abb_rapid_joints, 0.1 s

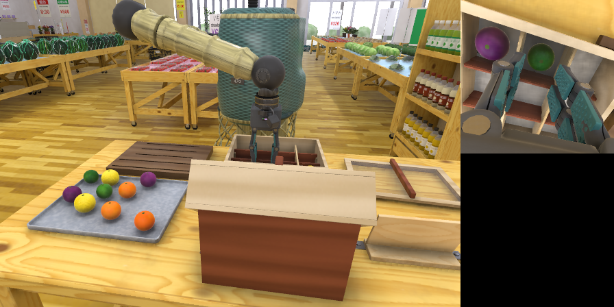R joints 104 1 75 95 104 74 -107, 611 271 71, 0 0 -100, 30 -96 0, 42. Torso joints 558. Base. Camera 1325 509 423, -82 -40 -42, -44 90 0
MoveAbsJ [104.4,0.7,74.6,94.8,103.6,74.0,-107.0], vmax, fine, tool0;
g_MoveTo 42.4;
Set_torso [558.3];
Set_base [0.0,0.0,0.0];

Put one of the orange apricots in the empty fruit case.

MoveAbsJ [105.6,1.8,75.5,94.4,104.9,75.2,-107.1], vmax, fine, tool0;
